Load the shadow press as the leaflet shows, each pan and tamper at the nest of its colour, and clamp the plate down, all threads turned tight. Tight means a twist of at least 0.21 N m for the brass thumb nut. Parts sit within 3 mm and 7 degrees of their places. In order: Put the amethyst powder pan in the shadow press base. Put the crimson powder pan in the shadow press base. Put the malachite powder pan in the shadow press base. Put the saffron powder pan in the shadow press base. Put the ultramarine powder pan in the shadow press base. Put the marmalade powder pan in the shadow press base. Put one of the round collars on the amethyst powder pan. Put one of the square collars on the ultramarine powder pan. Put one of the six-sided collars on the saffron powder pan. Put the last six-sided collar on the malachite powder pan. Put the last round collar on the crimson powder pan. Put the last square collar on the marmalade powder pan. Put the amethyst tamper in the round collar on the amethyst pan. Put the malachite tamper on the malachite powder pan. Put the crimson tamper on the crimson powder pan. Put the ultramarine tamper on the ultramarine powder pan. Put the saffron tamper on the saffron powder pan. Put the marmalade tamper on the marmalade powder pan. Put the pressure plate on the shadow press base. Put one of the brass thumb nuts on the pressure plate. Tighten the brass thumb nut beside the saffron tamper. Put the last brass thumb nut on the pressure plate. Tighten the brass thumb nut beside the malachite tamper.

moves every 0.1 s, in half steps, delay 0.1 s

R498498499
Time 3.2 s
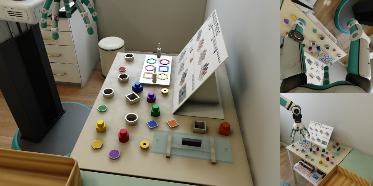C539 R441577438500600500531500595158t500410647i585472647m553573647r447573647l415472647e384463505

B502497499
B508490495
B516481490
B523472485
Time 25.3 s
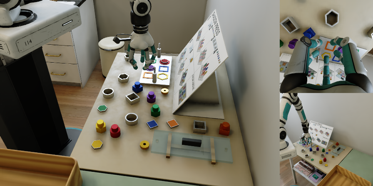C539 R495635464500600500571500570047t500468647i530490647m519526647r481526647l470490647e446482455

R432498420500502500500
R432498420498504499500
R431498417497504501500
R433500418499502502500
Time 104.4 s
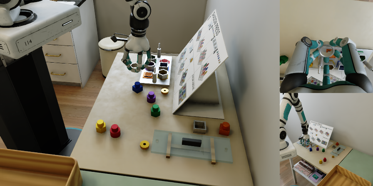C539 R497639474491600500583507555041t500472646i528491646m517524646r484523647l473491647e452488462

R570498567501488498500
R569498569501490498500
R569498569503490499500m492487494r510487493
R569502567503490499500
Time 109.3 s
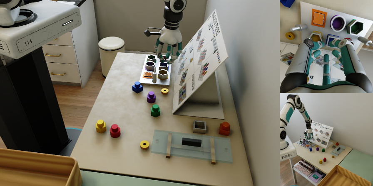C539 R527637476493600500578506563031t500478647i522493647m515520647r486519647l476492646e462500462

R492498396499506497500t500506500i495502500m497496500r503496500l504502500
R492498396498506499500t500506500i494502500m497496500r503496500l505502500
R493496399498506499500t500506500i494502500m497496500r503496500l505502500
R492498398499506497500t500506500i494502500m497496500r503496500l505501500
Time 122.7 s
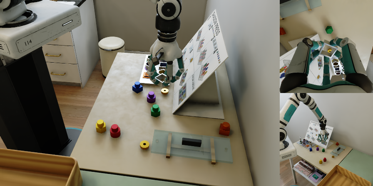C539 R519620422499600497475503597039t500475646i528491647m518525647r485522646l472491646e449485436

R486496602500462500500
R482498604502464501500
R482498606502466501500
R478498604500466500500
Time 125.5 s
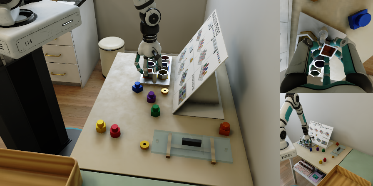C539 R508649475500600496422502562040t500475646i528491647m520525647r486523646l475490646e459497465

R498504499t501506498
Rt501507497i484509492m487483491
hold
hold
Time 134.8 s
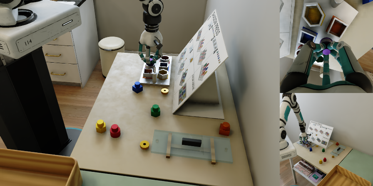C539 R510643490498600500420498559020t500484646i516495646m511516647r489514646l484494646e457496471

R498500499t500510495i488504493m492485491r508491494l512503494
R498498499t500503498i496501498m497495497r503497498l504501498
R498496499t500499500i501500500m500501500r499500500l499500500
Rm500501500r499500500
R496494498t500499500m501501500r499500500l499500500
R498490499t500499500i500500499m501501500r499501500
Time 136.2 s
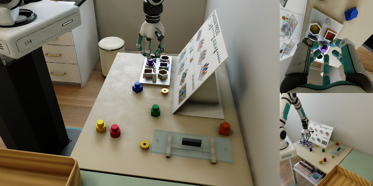C539 R511628474498600500421499561036t500475646i525492646m515521646r485521647l476492646e450485460

R500502398500504500500t500499500
R500506398498504499500
R500510398498504499500
R499510400
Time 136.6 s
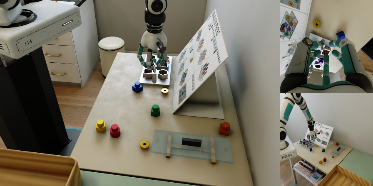C539 R511630451498600500423499564036t500474646i525492646m515521646r485521647l475492646e451485449

R499510400499502497500
R500512398
R500514398498502499500
R500516402
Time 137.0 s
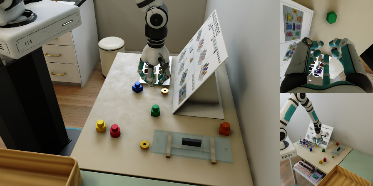C539 R512633428499600500424499565036t500474646i525492646m515521646r485521647l475492646e453488438

R500522416498502499500
R499526434
R498528458
R497524480
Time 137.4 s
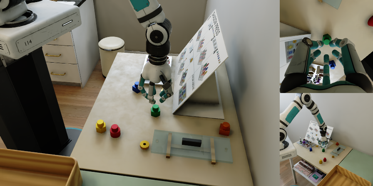C539 R512639414499600500424499565036t500474646i525492646m515521646r485521647l475492646e456493429

R498514495
hold
hold
hold
R497508501501500498500
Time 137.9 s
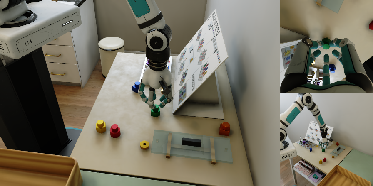C539 R512641413499600499424500565036t500474646i525492646m515521646r485521647l475492646e457494429

R496520503
R496522503
R499520502
R497518501
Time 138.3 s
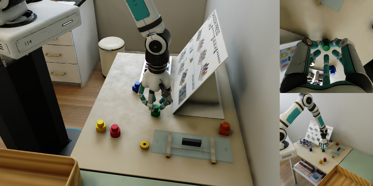C539 R512645413500600500424500565036t500474646i525492646m515521646r485521647l475492646e459497428

R497512501
R498506499
hold
hold
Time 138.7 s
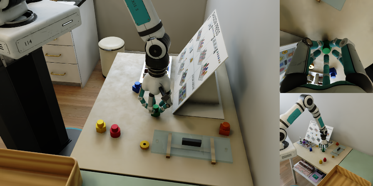C539 R512648414500600500424500565036t500474646i525492646m515521646r485521647l475492646e460499428

hold
Rt500503500i497500500m498497500r502497500l502501500
Rt500506500i494502500m496495500r504494500l506502500
Rt500509500i491503500m494492500r506492500l509503500
Rt500504500i496501500m498497499r502497499l503501500
Rt500504498i494502497m496494497r504494497l506502497
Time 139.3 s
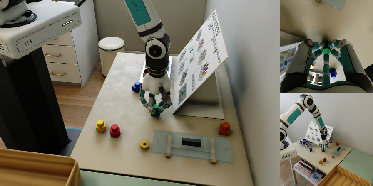C539 R512648413500600500424500565023t500480646i519494647m512516647r489516647l481494647e460499428

Rt500508495i489504493m493490493r507490493l511504493
Rt500512493i483505490m490485490r511485490l517505490
Ri485505492m490487492l515505492
R497492501t500511495r510487491
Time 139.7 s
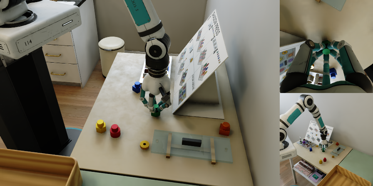C539 R512648413500600500424500565018t500482645i517494645m510514645r490513645l484495645e460499428

R497484501m491488492r509488492
R497472501
R497462501500502500500
R496450507
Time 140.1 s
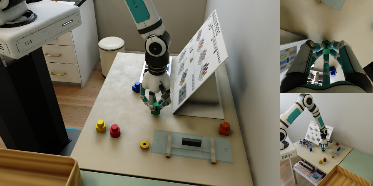C539 R512644414500600500425500566018t500482645i517495645m510514645r490513645l484495645e457495429

R498440517502502501500
R498436533
R497438553500504500500
R497446573500504500500
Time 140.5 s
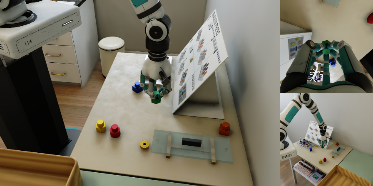C539 R512631419500600500426500567018t500482645i517495645m510514645r490513645l484495645e450486435

R497458589500504500500
R500472598500506500500
R498484601502506501500
R497490603502504501500
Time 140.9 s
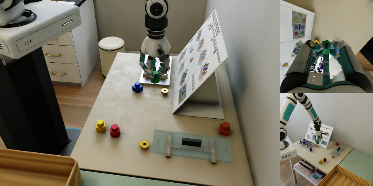C539 R512623440500600499429501570018t500482645i517495645m510514645r490513645l484495645e447482445

R497492603503504499500
R497490603503506499500
R496490605500506500500
R498492606500506500500
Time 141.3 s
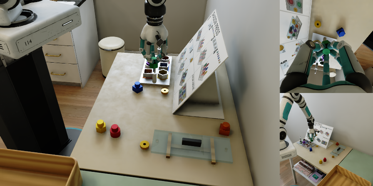C539 R512622463500600500431500573018t500482645i517495645m510514645r490513645l484495645e446481456

R499494604503506499500
R497496603503506499500
R497500603
R498512597502504501500
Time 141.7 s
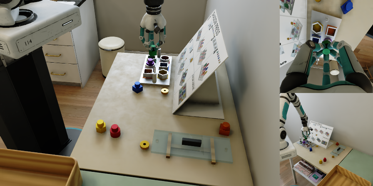C539 R512621484500600500434500576018t500482645i517495645m510514645r490513645l484495645e446483464

R498530588502504501500
R497544569501504498500
R496552541
R498548517
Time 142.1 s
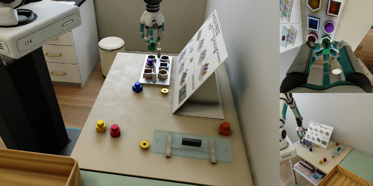C539 R512629505500600500437500578018t500482645i517495645m510514645r490513645l484495645e450491476

R498536504
R497520501
Rt500511494i486504492r510487491l515504491
R498498499
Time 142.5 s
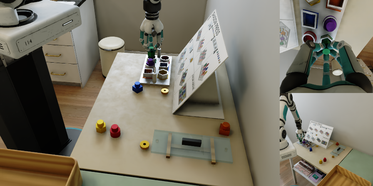C539 R512637506500600500437500578018t500482645i517495645m510514645r490513645l484495645e453495478

hold
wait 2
R498500499
R498504499
R498506499
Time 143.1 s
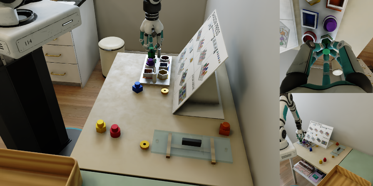C539 R512637506501600500437500578018t500482645i517494645m510514645r490513645l484494645e453495478

R498508499
R498508499
R498506499
R498506499
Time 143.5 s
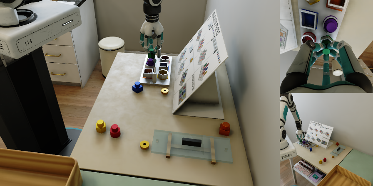C539 R512639506501600500437500578018t500482645i517494645m510514645r490513645l484494645e454496478

R498506499
R498506499
R498506499
R496506500
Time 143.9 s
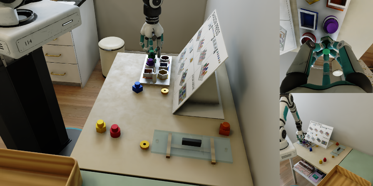C539 R512641506501600500437500578018t500482645i517494645m510514645r490513645l484494645e455498479

R496506500
R498506499
R498504499
R498500499
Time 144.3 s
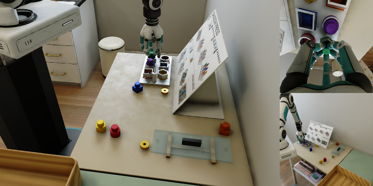C539 R512643506501600500437500578018t500482645i517494645m510514645r490513645l484494645e456499479

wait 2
Rt500508496i490503495m494492495r507491494l511503494
R498496499t500502499i497501499m498498499r502497499l503501499
Rt500499500i501500500m500501500r500501500l499500500
R498496499
R498494499t500499499i501500499m500500499r500501499l499500499
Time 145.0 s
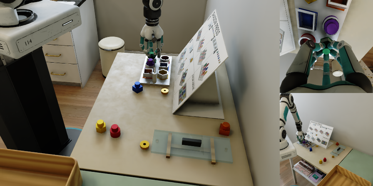C539 R512643506501600500437500578020t500481646i518494646m510515646r489514646l483494646e456499479

R498490499m501500499r500500499
R498478499t500497500i503499500m502502500r498502500l497499500
R496464495t500495500i505498500m504505500r496505500l494498500
R492456482t500495501i505498501m504505501r496505501l495498501
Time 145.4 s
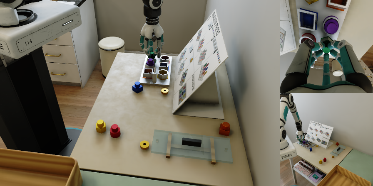C539 R512641506501600500437500578023t500480645i519494645m511516645r489515645l481494645e455497478

R489454465499502502500r497504501l496499501
R484462437t500498501
R478474415500504500500i501500501
R475484403
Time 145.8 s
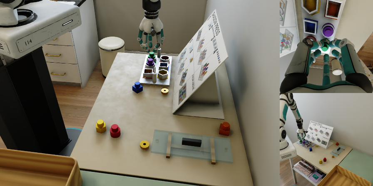C539 R510632498500600500438500578034t500475646i524492646m515520646r485520646l476492646e451490473

R474492400500502500500
R474498400500504500500r500501500
R474500400499504502500
R476498401497504501500
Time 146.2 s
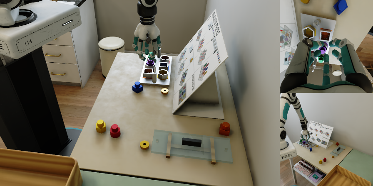C539 R504630473500600501440499580035t500474646i524492647m515520646r485521646l476492646e447483459

R474500400498504499500
R474500400500504500500
R474500400499504502500
R474500400497504501500
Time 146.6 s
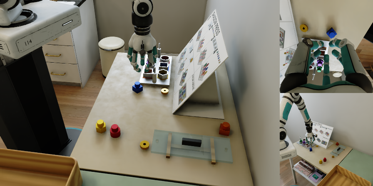C539 R500631454500600501442499582035t500474646i524492647m515520646r485521646l476492646e446481450

R474500400498504499500
R474500400498504499500
R474500400498506499500
R474500400
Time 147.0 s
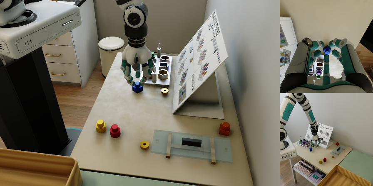C539 R494631428500600501445500584035t500474646i524492647m515520646r485521646l476492646e443480436

R474500400499504502500
R474500400499504502500
R474502400497504501500
R473508402
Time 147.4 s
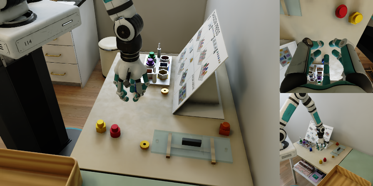C539 R489631409500600501448499585035t500474646i524492647m515520646r485521646l476492646e442481427

R476514405498504499500
R481524417
R482530436
R489532462
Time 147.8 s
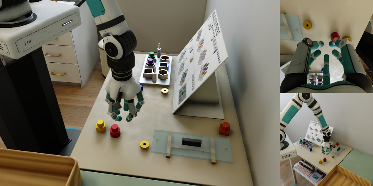C539 R484636386500600501450499587035t500474646i524492647m515520646r485521646l476492646e441486413

R495528484
R497516496499502502500
R498502499
hold
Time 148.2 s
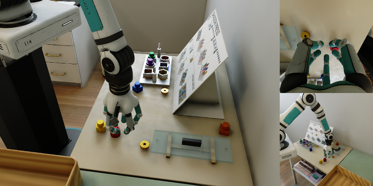C539 R483641383499600500451499587035t500474646i524492647m515520646r485521646l476492646e443489411

hold
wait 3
R499500502
hold
hold
